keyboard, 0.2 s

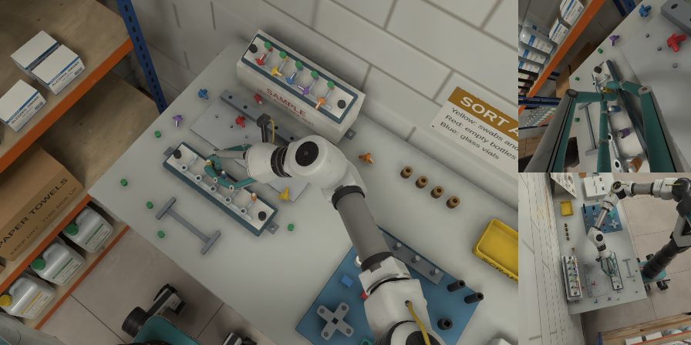R -105 944 413, -74 62 26, 62 78 -9, 17, tips 0 21 185, 11 4 200, -10 3 200. Base. Camera 1006, 0 92 38, 100 0 0

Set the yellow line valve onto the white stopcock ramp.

> x15 index 5 1 0 middle -5 1 0
